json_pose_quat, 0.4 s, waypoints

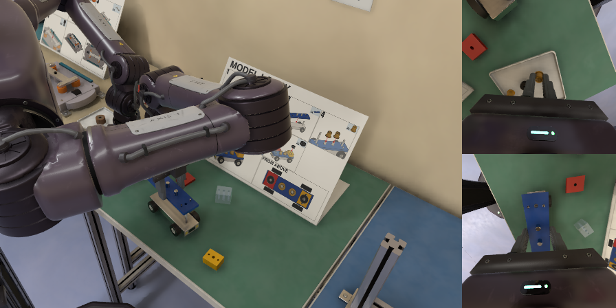R 333 19 101, 0 0 -100, 97 24 0, 43. L 294 213 41, 0 0 -100, -93 36 0, 15. Base. Camera 125 -615 807, 37 65 -67, 88 -47 4
{"right": {"position": [0.333, 0.019, 0.101], "rotation": [0.002, 0.615, 0.788, -0.001], "gripper": 0.043}, "left": {"position": [0.294, 0.213, 0.041], "rotation": [0.000, -0.567, 0.824, 0.001], "gripper": 0.015}, "base": [0.000, 0.000, 0.000]}

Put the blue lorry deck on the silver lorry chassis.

{"right": {"position": [0.333, 0.019, 0.094], "gripper": 0.033}, "left": {"rotation": [0.001, -0.567, 0.824, 0.000], "gripper": 0.000}}
